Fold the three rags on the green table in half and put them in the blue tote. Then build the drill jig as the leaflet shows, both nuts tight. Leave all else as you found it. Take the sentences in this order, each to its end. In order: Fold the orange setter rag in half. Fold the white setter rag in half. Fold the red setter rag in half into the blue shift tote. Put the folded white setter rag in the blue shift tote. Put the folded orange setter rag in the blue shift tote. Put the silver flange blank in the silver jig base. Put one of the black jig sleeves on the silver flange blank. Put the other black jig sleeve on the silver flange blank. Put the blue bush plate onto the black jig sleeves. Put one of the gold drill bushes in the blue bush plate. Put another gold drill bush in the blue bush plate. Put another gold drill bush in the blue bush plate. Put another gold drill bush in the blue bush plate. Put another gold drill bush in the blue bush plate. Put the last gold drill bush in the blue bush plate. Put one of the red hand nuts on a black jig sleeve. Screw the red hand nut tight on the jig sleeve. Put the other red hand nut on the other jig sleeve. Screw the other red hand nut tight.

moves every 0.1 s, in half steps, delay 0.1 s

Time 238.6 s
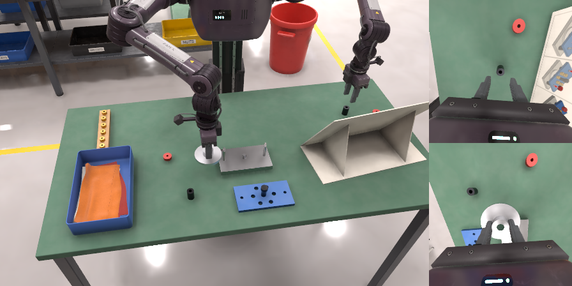C546 R493724457500600500486500599036e434626491 L634733537500600500523500403042e633630604

R566498536
R564498536
R564498536e553494490
R566500536e559486492
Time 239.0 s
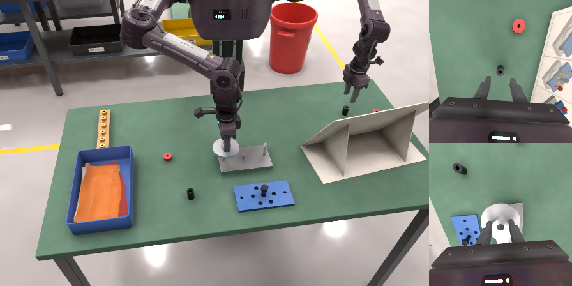C546 R508724464500600500486500599036e444628489 L634733537500600500523500403042e634630604

R563504533e562496496
R548526526e550514496
R529546518
R513554509
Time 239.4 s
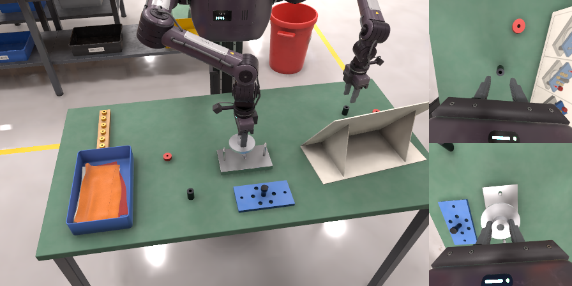C546 R521727471499600500486500599036e456628488 L634733537500600500523500403042e633631604

R501550504
R499536504
R499524504
R500512502
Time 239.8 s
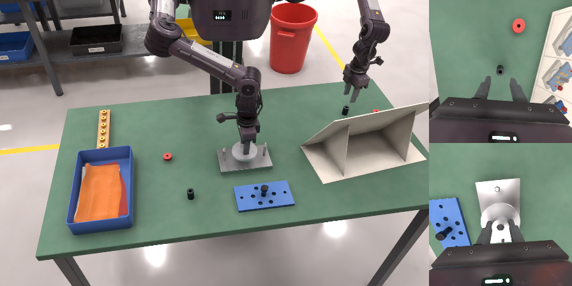C546 R523738472500600500486500599036e460635488 L633733537500600500523500403042e633631604

R498502502
hold
hold
hold
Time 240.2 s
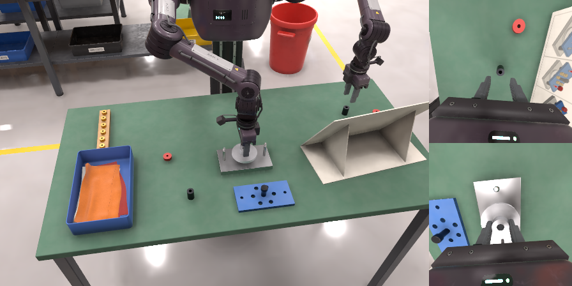C546 R523740472500600500486500599036e460636489 L634733537500600500523500403042e633631604

hold
hold
R499496504
hold
R498496502
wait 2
